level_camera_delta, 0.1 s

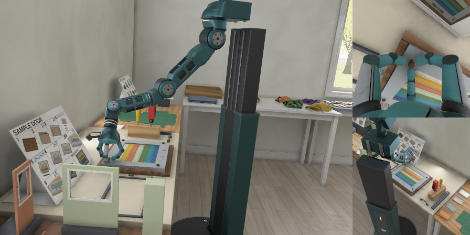R -272 541 1289, -1 100 -1, 3 1 100, 21, tips 0 -19 136, 17 10 136, -16 9 136. Base. Camera 1379, 2 24 97, 100 -7 0

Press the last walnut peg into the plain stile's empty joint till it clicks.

R501491501501500499501t500500500i500500500m499500500 B500500500
